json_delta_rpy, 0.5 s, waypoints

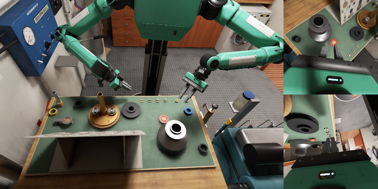R 360 -162 1008, -9 71 -70, -99 -13 0, 5. L 474 129 1095, 47 -44 -77, -68 -74 1, 22. Base. Camera 980 -78 1685, -65 0 -76, -7 100 6

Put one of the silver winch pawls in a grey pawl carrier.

{"right": {"position": {"x": 61.5, "y": -139.7, "z": 15.1}, "rotation": {"roll": 0.1, "pitch": 0.2, "yaw": 0.2}, "grip": 0.00}, "left": {"position": {"x": 0.6, "y": -0.1, "z": -0.2}}}
